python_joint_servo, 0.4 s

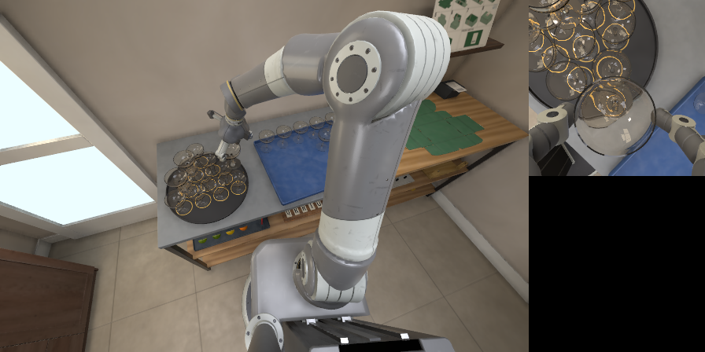R joints 6 20 35 111 -19 46 52, 541 262 267, 14 22 -97, 85 -53 0, 83, tips 0 -56 176, 30 109 169, 0 50 178, -30 106 171. Torso joints 863. Camera 10 153 859, 55 -3 -84, -5 -100 0
arm.servo_j([0.098, 0.356, 0.620, 1.938, -0.325, 0.795, 0.906])
arm.gripper.move(0.083)
arm.move_thumb(0.000, -0.056, 0.176)
arm.move_index(0.030, 0.109, 0.169)
arm.move_middle(0.000, 0.050, 0.178)
arm.move_ring(-0.030, 0.106, 0.171)
torso.move(0.863)

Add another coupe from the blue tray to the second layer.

arm.servo_j([-0.015, 0.400, 0.696, 1.913, -0.388, 0.808, 0.921])
arm.gripper.move(0.069)
arm.move_thumb(0.000, -0.051, 0.176)
arm.move_index(0.030, 0.111, 0.168)
arm.move_middle(0.000, 0.043, 0.177)
torso.move(0.862)
